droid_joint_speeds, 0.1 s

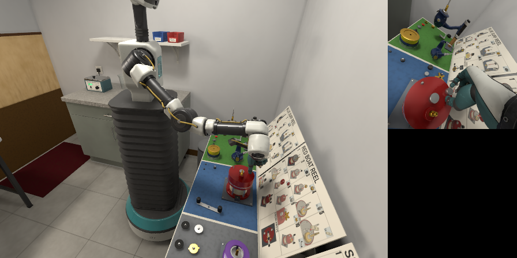R joints 46 25 51 54 -93 -78, 559 -365 137, 0 0 -100, 40 92 0, 13, tips 14 27 124, 15 67 126, 7 43 74, -10 40 66, -21 39 60. Torso joints 425. Base. Camera 334 -1015 712, -6 86 -51, 100 8 2

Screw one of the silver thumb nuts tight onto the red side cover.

[0.00, 0.00, -0.01, 0.00, 0.00, 0.00, 0.86, 0.000, 0.000, 0.000, 0.000, 0.000, 0.000, 0.000, 0.000, 0.000, 0.000, 0.000, 0.000, 0.000, 0.000, 0.000, 0.000, 0.000, 0.000, 0.00]
